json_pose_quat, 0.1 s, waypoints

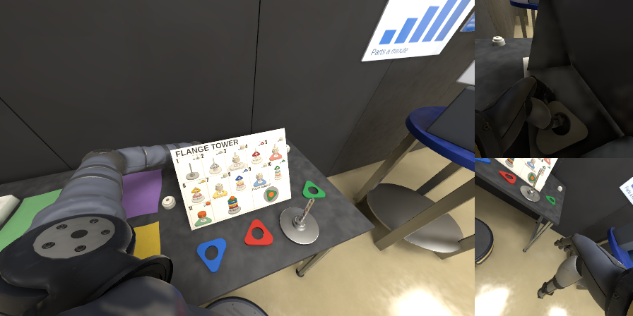R 282 -488 200, 0 0 -100, 77 64 0, 96, tips 15 -12 123, 21 106 124, 4 106 125, -13 107 122, -28 104 102. L 476 291 18, -44 -48 -76, -76 65 2, 26, tips 15 -19 125, 15 -75 126, 6 -44 74, -10 -40 66, -21 -39 59. Base. Head 30 42. Camera 122 41 586, 64 37 -67, 50 -87 0
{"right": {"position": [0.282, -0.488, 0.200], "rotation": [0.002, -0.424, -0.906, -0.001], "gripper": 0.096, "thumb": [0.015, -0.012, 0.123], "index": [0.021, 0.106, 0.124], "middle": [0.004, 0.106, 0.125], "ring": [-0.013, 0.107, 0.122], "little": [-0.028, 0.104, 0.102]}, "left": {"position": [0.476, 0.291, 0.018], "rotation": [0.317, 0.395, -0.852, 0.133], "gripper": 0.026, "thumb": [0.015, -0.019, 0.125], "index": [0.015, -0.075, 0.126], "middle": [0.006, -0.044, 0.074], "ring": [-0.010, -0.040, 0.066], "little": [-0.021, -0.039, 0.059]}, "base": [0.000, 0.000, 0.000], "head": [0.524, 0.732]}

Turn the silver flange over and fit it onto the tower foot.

{"right": {"position": [0.282, -0.488, 0.201], "rotation": [0.002, -0.428, -0.904, 0.000]}, "left": {"position": [0.474, 0.292, 0.013], "rotation": [0.320, 0.396, -0.851, 0.126], "gripper": 0.014, "thumb": [0.015, -0.027, 0.124], "index": [0.015, -0.065, 0.125], "middle": [0.006, -0.044, 0.075], "ring": [-0.010, -0.040, 0.067], "little": [-0.021, -0.039, 0.060]}, "base": [0.000, 0.000, -0.001], "head": [0.517, 0.731]}
